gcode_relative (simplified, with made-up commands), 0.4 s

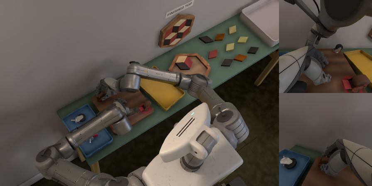R 627 29 67, -2 45 -89, 100 4 0, 17, tips 16 33 133, 27 65 135, 7 69 135, -11 47 60. L 514 -57 53, 11 -60 -79, -98 -20 1, 33, tips 14 -25 134, 25 -76 136, 6 -74 135, -11 -44 71. Camera -68 336 1446, 38 -31 -87, -54 -84 6

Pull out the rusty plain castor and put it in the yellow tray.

T1 G91 G1 X0.2 Y0.2 Z11.5 A0.0 B0.0 C0.0 S2.2
T2 G91 G1 X0.0 Y0.0 Z0.0 A0.0 B0.0 C0.0 S41.3
T2 M100 (middle) 0.1 -2.2 0.2
